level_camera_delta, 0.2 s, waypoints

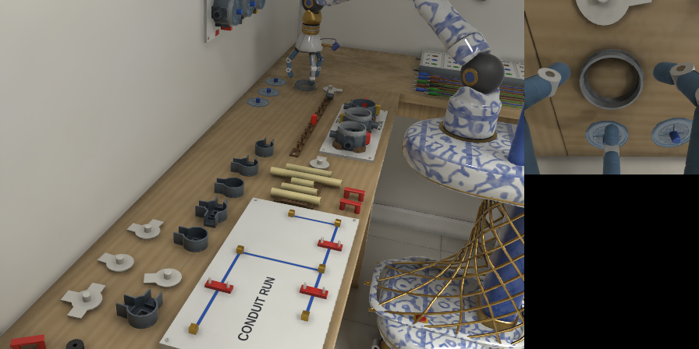R 181 611 1810, 0 100 0, -73 0 -68, 90, tips 0 -53 146, 46 27 146, -45 26 147. Base. Camera 655, 2 49 87, 100 -5 0

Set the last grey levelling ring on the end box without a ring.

R500511500500500500495t500505500i495497500m504498500 B500500500
